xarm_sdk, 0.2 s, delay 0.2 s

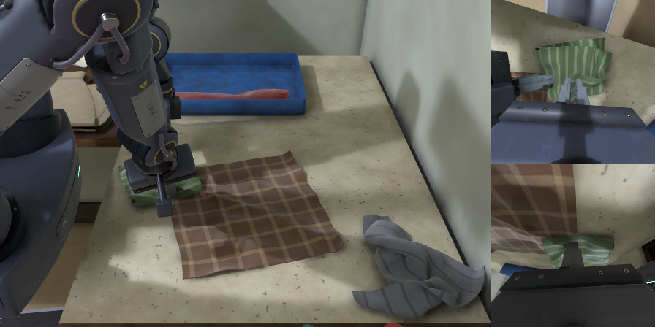R 341 34 20, 6 52 -85, -98 -14 -16, 0. L 324 98 51, -2 -15 -99, -8 99 -15, 10. Base. Camera 398 -712 611, 9 80 -59, 99 -11 0
right.set_servo_cartesian([341.0, 33.7, 20.2, -169.4, 29.9, -76.5])
right.set_gripper_position(0)
left.set_servo_cartesian([324.3, 98.4, 51.0, -171.4, -2.0, -175.7])
left.set_gripper_position(74)
base.move(0.0, 0.0, 0.0)

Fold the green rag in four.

right.set_servo_cartesian([341.0, 33.8, 19.7, -169.4, 29.9, -76.5])
right.set_gripper_position(23)
left.set_servo_cartesian([324.6, 98.5, 50.8, -171.3, -1.7, -175.7])
left.set_gripper_position(30)
